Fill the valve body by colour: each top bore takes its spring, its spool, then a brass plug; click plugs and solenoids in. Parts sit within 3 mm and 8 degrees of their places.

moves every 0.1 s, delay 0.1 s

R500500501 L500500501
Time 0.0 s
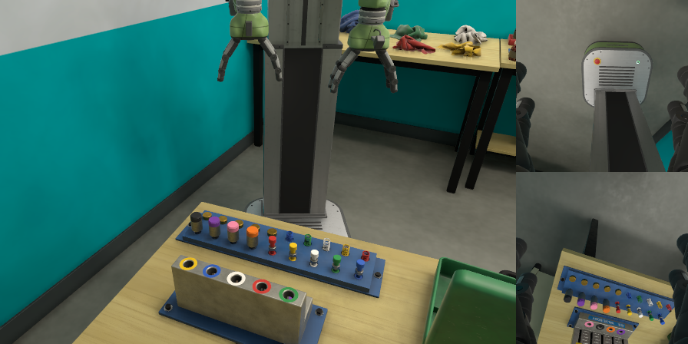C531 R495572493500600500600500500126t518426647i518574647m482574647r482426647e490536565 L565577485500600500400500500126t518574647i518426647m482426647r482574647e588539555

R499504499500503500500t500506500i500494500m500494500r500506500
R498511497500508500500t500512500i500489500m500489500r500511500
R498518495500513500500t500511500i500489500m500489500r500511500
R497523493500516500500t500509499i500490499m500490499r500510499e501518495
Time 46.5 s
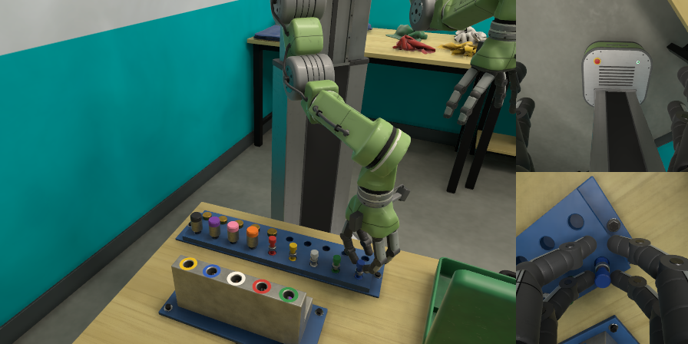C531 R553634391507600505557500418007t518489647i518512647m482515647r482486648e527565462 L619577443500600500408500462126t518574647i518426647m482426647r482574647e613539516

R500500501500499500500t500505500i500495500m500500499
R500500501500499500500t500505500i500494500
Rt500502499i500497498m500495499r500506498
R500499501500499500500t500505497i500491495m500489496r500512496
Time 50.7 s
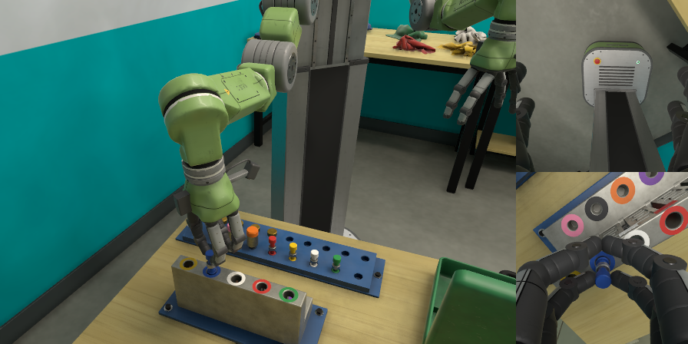C531 R483610372507600505559500419000t518494646i518507646m482515646r482487647e506552441 L619577443500600500408500462126t518574647i518426647m482426647r482574647e613539516

R500512501
R500511501
R501506501
R501502502
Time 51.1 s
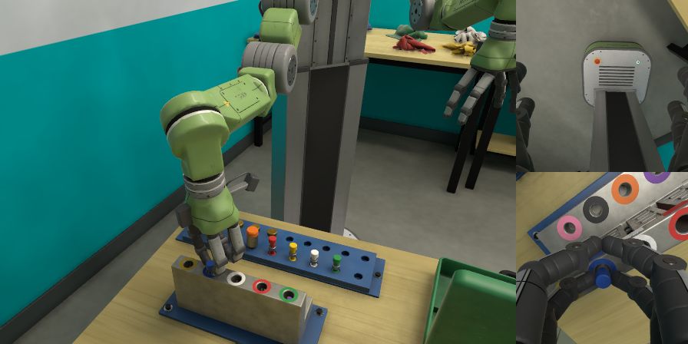C531 R483615372507600505559500419000t518494646i518507646m482515646r482487647e506553441 L619577443500600500408500462126t518574647i518426647m482426647r482574647e613539516

hold
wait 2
R500498501i500497499
Rt500498500i500501500m500497499r500503499
R500497501t500491500i500508500m500502499r500497499
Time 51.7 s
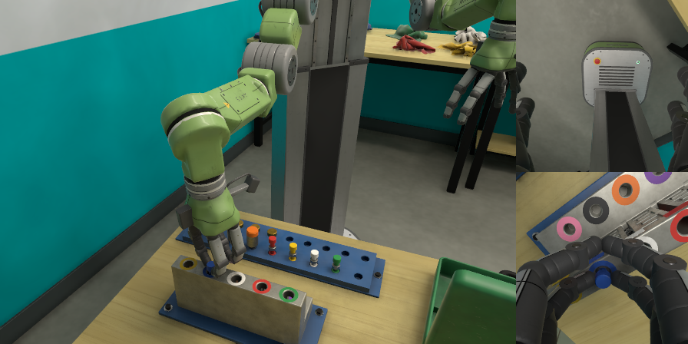C531 R483616372507600505559500419000t518494646i518507646m482515646r482487647e506554441 L619577443500600500408500462126t518574647i518426647m482426647r482574647e613539516

R501495501t500487501i500512501m500505500r500494500
R503486502i500511501m500505500r500494500
R508479504t500494500
R524485510
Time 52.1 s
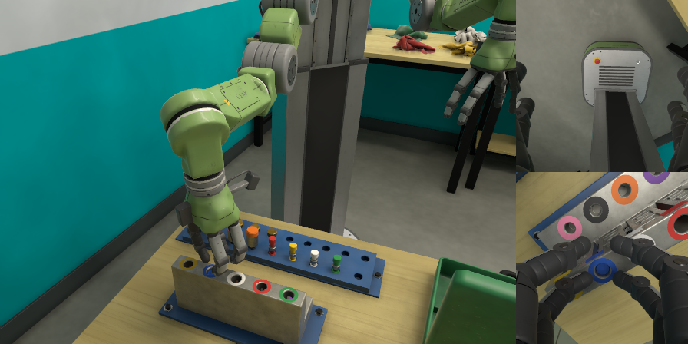C531 R483615372507600505559500419016t518483647i518515646m482517646r482483646e506553441 L619577443500600500408500462126t518574647i518426647m482426647r482574647e613539516

R540498517500501500500
R548505521i500501500
R549506521500501500500
R548506520500501499500
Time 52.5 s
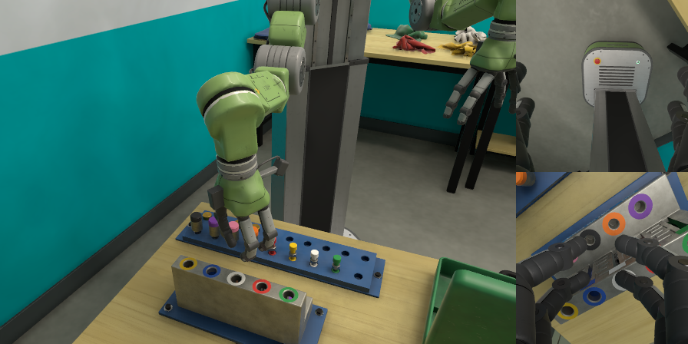C531 R497611378507600505558500419024t518480646i518519647m482520646r482480647e513557449 L619577443500600500408500462126t518574647i518426647m482426647r482574647e613539516

R548507520501502499500
R548507520
R548507520
R548507520500501499500
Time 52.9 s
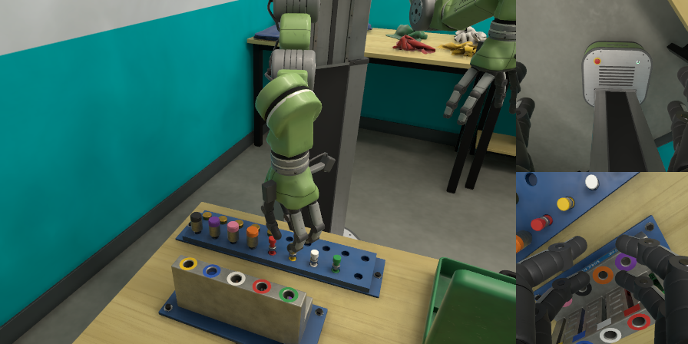C531 R515613385507600505557500418024t518480646i518520647m482520646r482480647e519561459 L619577443500600500408500462126t518574647i518426647m482426647r482574647e613539516

R548508520
R544515518500501499500
R536524515
R521532510
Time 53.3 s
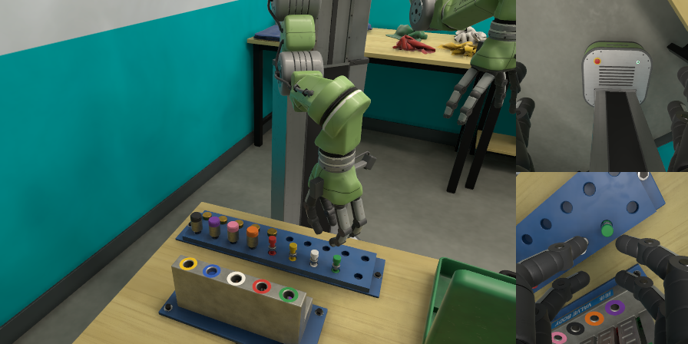C531 R537618393507600505556500417024t518480646i518520647m482520646r482480647e523564466 L619577443500600500408500462126t518574647i518426647m482426647r482574647e613539516

R508535504
R501529501
R499521500
R500510500
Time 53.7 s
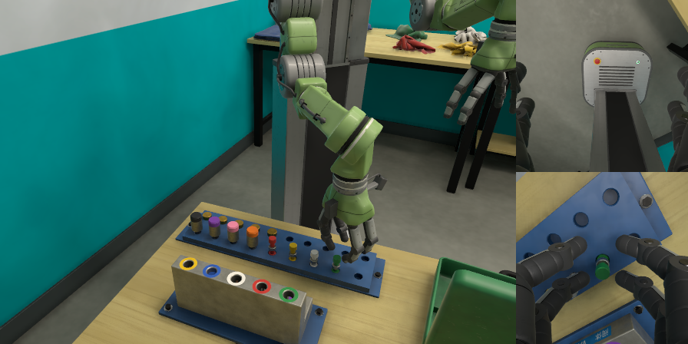C531 R543632396507600506555501417024t518480646i518520647m482520646r482480647e524566468 L619577443500600500408500462126t518574647i518426647m482426647r482574647e613539516

hold
R500499501
hold
hold
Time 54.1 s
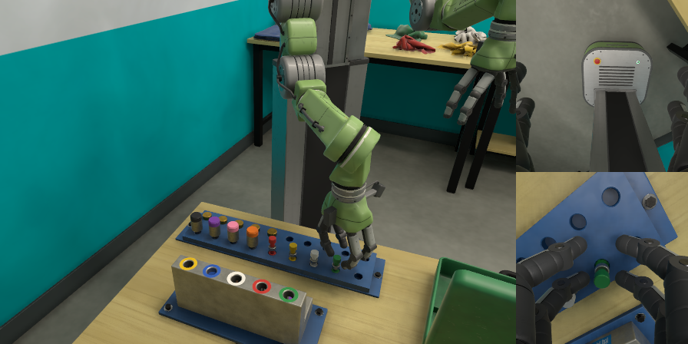C531 R543634396508600505555500417024t518480646i518520647m482520646r482480647e524566468 L619577443500600500408500462126t518574647i518426647m482426647r482574647e613539516

hold
hold
R499500500
hold
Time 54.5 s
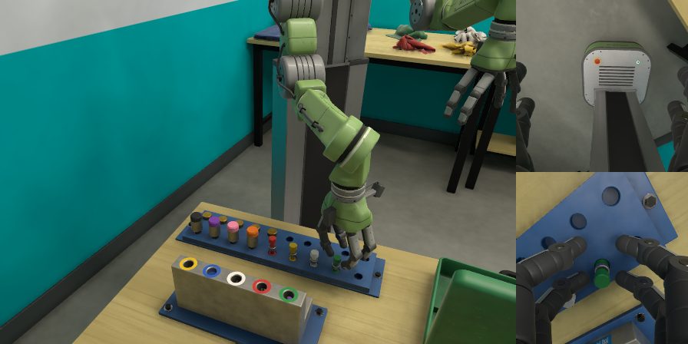C531 R543634396508600505555500417024t518480646i518520647m482520646r482480647e524566468 L619577443500600500408500462126t518574647i518426647m482426647r482574647e613539516

hold
R500499501
hold
hold
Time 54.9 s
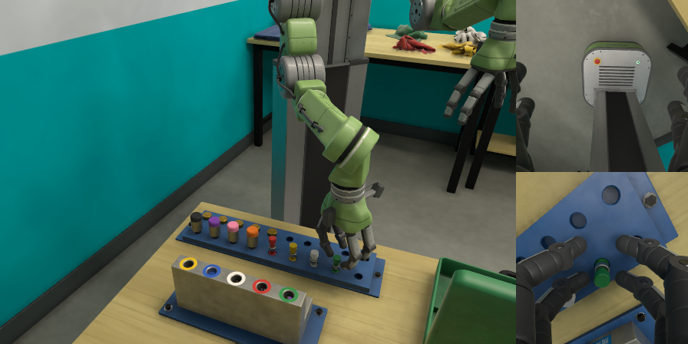C531 R542635395508600505555500417024t518480646i518520647m482520646r482480647e524566468 L619577443500600500408500462126t518574647i518426647m482426647r482574647e613539516

hold
hold
hold
R500500501t500503500i500495500m500496500r500504500
R500500502t500505500i500494500m500495500r500505500
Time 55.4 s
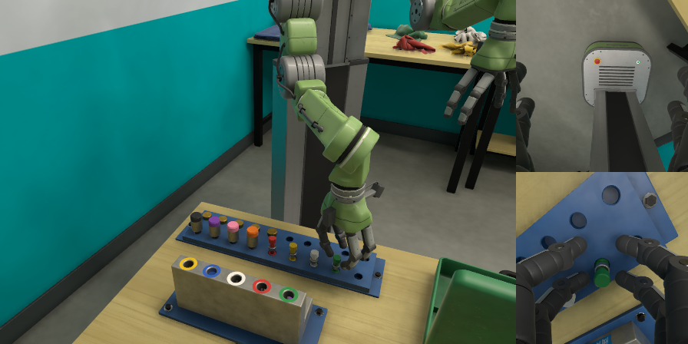C531 R542635395508600505555500417024t518480646i518520647m482520646r482480647e524566468 L619577443500600500408500462126t518574647i518426647m482426647r482574647e613539516

R500500502500499500500i500494500r500505500
R500500501500498500500t500505500i500494500m500495500r500505500
Rt500504500i500494500m500495500r500505500
R499499501500499500500t500504500i500494500m500495500r500502500
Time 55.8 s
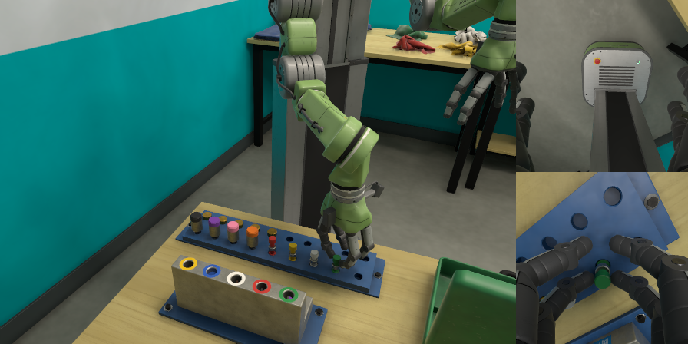C531 R542635396508600505556500417012t518485646i518514647m482515647r482485647e524566468 L619577443500600500408500462126t518574647i518426647m482426647r482574647e613539516

R499499501500499500500t500504500i500494499m500500499r500500499
R500500501499498500500t500504500i500494499m500501499r500500499
Rt500504500
R500499501500499500500t500504500
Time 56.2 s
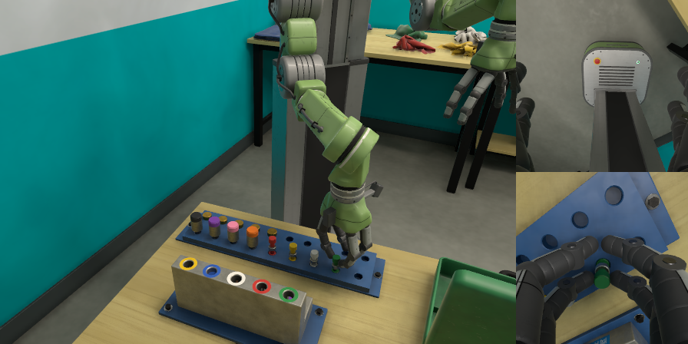C531 R542635396507600505558500419000t518490646i518507646m482515647r482485647e524566468 L619577443500600500408500462126t518574647i518426647m482426647r482574647e613539516

Rt500503500i500499500
R500498501t500503498i500494497m500494498r500506498
R500496501i500494497m500495498
R500493501t500503498m500494498r500506498
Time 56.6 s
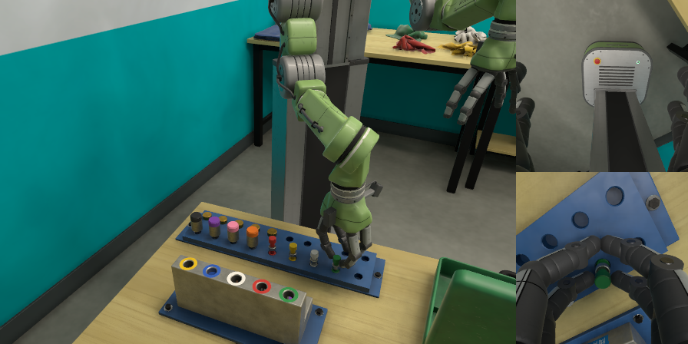C531 R542635396507600505559500419000t518493647i518506647m482515646r482485646e524566468 L619577443500600500408500462126t518574647i518426647m482426647r482574647e613539516

R500484501i500494498
R499475500m500495499
R496464495
R491459489
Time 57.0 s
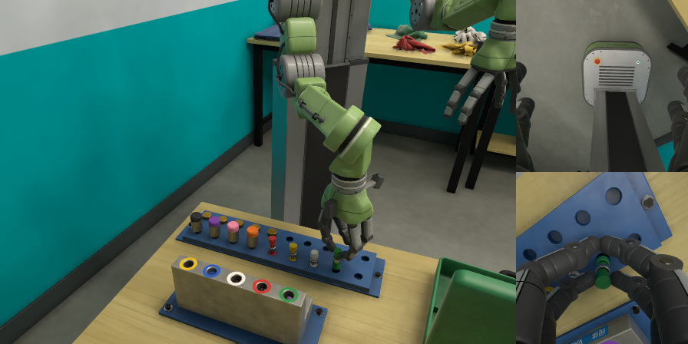C531 R542628396507600505559500419000t518492646i518505646m482514646r482486646e524566468 L619577443500600500408500462126t518574647i518426647m482426647r482574647e613539516

R484462479i500495498
R477470469
R472478463
R471482461t500503499
